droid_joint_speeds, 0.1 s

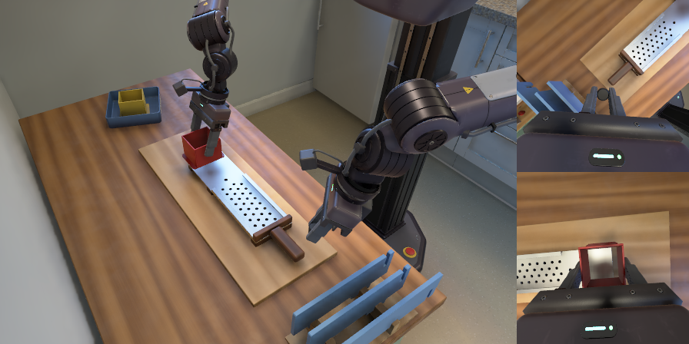R joints 63 37 -88 88 -58 -35 -48, 546 -154 95, 34 -1 -94, -4 -100 0, 69. L joints 65 59 -78 89 -59 -4 -115, 550 261 165, 24 -29 -93, -76 -64 0, 21. Torso joints 813. Base. Camera 902 566 718, -44 -59 -67, -80 60 0

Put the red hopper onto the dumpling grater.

[0.11, -0.38, -0.24, -0.13, -0.02, -0.05, 0.33, 0.42, 0.02, 0.01, 0.01, 0.01, -0.03, 0.01, 0.01, 1.00, -0.013, 0.000, 0.000, 0.00]
